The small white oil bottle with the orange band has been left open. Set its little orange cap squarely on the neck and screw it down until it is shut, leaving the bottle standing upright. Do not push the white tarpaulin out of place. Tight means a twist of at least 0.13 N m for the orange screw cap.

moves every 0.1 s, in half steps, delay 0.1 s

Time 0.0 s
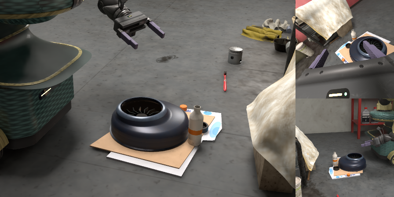C526 R503606574563535431424512436110e452508616

hold
R504502500506496504500
R509504501513492512500
R517506500522486519500
R524508502531478525496
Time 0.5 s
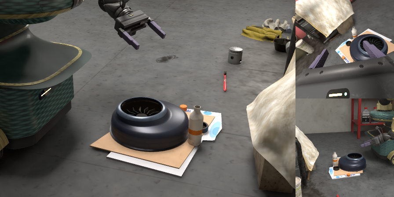C526 R504607574564544437426512434110e453505615

R527508503532472529500e516442473
R526508501529472527500e526450467
R523510500526472524487e564452442
R529510502525468523500e604454406
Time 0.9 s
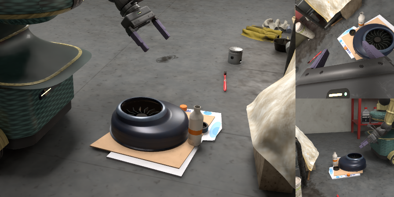C526 R510609574563567461438513423096e457494609

R536510504525462523500e615460385
R542512504523456521478e605472380
R548520502518450521500
R551530498512446521481
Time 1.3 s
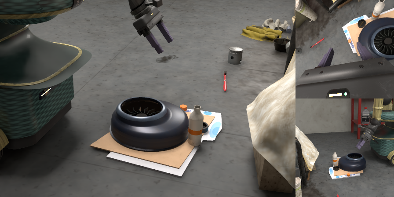C526 R517612574557582491459518410071e479485588

R550542496503444520500e586520370
R545552494494446519497e583538362
R540564492488448519500e564550391
R534576494485450523500e541562444
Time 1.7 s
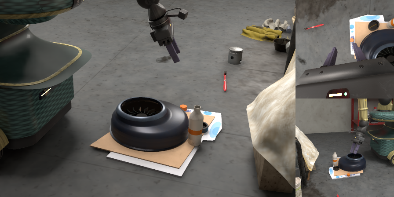C526 R527621573543590510494513401050e498489562

R523586494483454528500e527570486
R514590491479458529500e516574515
R506584493483464528500
R501574497486472526500
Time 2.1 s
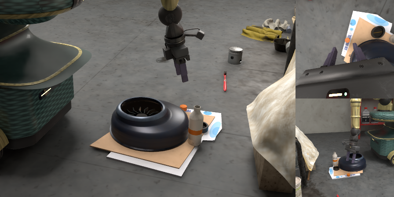C526 R531640571520598507526502403050e504504557

R499562496489478523500
R497554499491482521500e490562542
R497540499493488515500e489552538
R496528501497492510500
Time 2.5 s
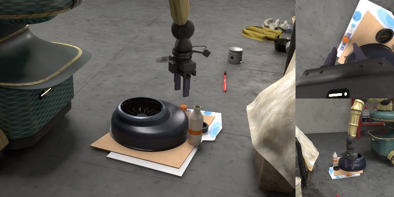C526 R531653571503600501541500409050e503519566

R499512498498496505500
hold
hold
hold
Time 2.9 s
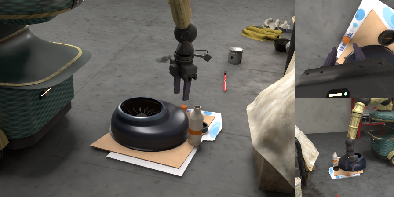C526 R531656571499600500543500410050e502524569

R507512497e500514504
R513524495500500500496
R511534496e493540511
R510536498502500499492e492542512
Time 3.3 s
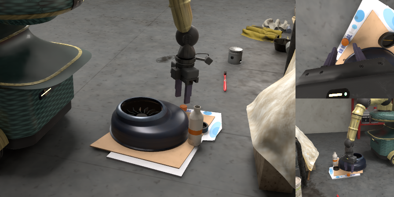C526 R533659570499600500543500410046e502527569

R506536500e494542507
R504530499e496534501
R500522500e497522499
R500514500e499516498
